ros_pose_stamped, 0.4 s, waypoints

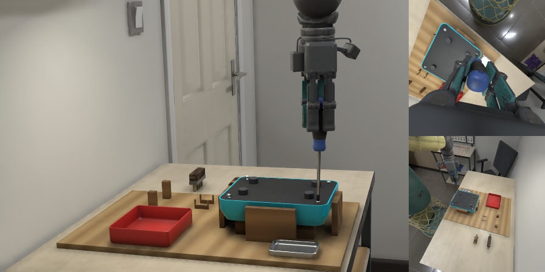R 504 115 1104, 0 1 -100, -30 96 1, 31. Base. Camera 395 1362 1339, 25 -95 -20, -97 -25 -4
pose: {position: {x: 0.5044, y: 0.1150, z: 1.1039}, orientation: {x: -0.149, y: 0.989, z: 0.004, w: 0.000}}
gripper: {position: 0.0306}
base: {forward: 0.0000, left: 0.0000, turn_left: 0.000}

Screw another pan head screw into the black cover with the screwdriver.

pose: {position: {x: 0.5049, y: 0.1148, z: 1.1038}, orientation: {x: -0.102, y: 0.995, z: 0.005, w: -0.001}}
gripper: {position: 0.0000}
base: {forward: -0.0001, left: 0.0002, turn_left: 0.000}
